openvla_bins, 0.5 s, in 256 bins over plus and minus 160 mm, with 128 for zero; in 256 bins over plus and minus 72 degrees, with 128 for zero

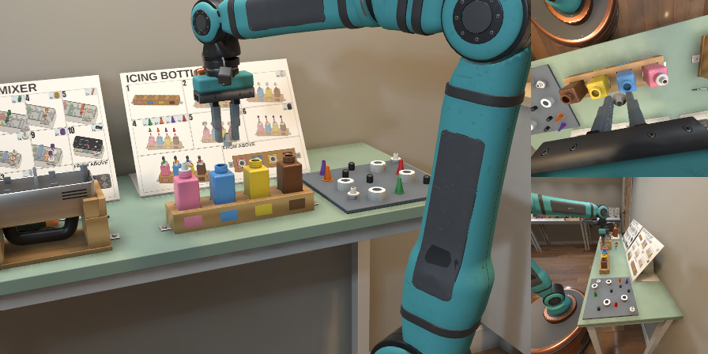R -77 -84 1334, 5 95 31, -94 16 -32, 23. Camera 506, -4 -95 -31

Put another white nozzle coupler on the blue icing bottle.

127 142 132 128 128 128 1
